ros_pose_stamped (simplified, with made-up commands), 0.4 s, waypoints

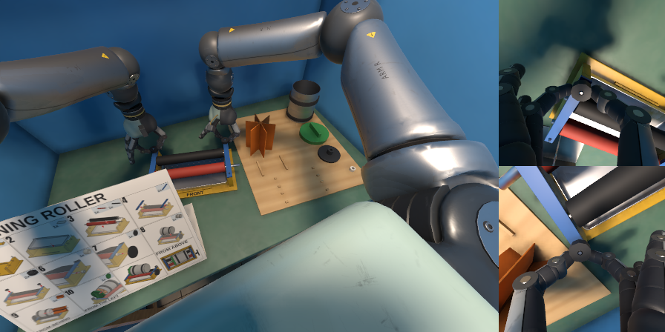R 605 -177 918, 1 4 -100, 68 74 4, 14, tips 0 -18 143, 23 89 140, 0 14 145, -23 79 145. L 672 77 918, 0 6 -100, 11 -99 -6, 19, tips 0 19 144, 23 -77 145, 0 -18 146, -23 -78 145. Base. Head -27 54. Camera 124 -36 1414, 52 -27 -81, -45 -89 0
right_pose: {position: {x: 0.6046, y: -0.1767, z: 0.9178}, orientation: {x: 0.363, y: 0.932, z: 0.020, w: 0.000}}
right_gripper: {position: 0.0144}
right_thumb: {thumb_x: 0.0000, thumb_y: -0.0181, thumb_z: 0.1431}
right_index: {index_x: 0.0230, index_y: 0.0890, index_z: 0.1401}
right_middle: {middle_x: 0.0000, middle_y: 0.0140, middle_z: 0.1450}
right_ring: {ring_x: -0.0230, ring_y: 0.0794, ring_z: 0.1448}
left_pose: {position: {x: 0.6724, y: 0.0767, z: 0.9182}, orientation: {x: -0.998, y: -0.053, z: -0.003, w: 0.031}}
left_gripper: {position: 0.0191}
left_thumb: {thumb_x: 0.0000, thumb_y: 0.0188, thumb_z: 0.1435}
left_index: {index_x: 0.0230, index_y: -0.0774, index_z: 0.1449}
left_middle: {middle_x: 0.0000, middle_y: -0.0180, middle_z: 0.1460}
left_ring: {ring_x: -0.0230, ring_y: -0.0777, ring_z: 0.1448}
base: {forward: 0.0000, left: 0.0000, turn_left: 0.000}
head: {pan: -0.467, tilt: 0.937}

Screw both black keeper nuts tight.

right_pose: {position: {x: 0.6032, y: -0.1723, z: 0.9199}, orientation: {x: 0.365, y: 0.931, z: 0.022, w: -0.001}}
right_gripper: {position: 0.0000}
right_thumb: {thumb_x: 0.0000, thumb_y: 0.0177, thumb_z: 0.1214}
right_index: {index_x: 0.0230, index_y: 0.0892, index_z: 0.1401}
right_middle: {middle_x: 0.0000, middle_y: -0.0345, middle_z: 0.1045}
right_ring: {ring_x: -0.0230, ring_y: 0.0790, ring_z: 0.1450}
left_pose: {position: {x: 0.6712, y: 0.0784, z: 0.9193}, orientation: {x: -0.998, y: -0.051, z: -0.003, w: 0.030}}
left_gripper: {position: 0.0041}
left_thumb: {thumb_x: 0.0000, thumb_y: -0.0188, thumb_z: 0.1198}
left_index: {index_x: 0.0230, index_y: -0.0771, index_z: 0.1451}
left_middle: {middle_x: 0.0000, middle_y: 0.0351, middle_z: 0.1020}
base: {forward: 0.0001, left: -0.0002, turn_left: 0.001}
